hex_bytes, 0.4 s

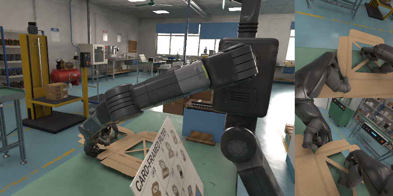R -194 486 1029, -3 99 -15, -99 -5 -10, 12, tips 18 27 106, 18 66 108, 6 42 70, -10 41 61, -22 39 56. L -202 480 929, 54 62 57, 83 -50 -24, 28, tips 16 -17 107, 16 -77 107, 6 -43 75, -10 -40 66, -21 -39 59. Base. Camera 502, 1 23 97, 100 -4 0

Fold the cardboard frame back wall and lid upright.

82C7F0735800800800AB77D674B84A7DD8D483A80080881C80180381A7FB80080E800800800800800800B45800800800800800800800800800800800800800800800800800800
